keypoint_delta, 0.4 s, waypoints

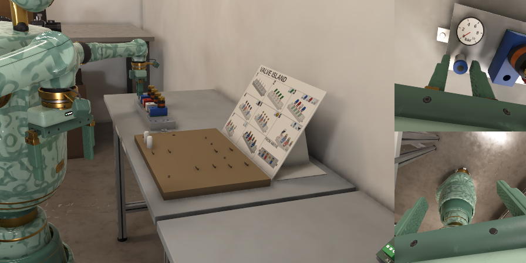R -251 338 734, 0 100 0, -56 0 -83, 110. L -253 489 1840, 0 100 0, 31 0 -95, 32. Base. Camera 520, 1 34 94, 100 -3 0

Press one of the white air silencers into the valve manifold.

R500500500 L500490500500500500500500500 B500500500
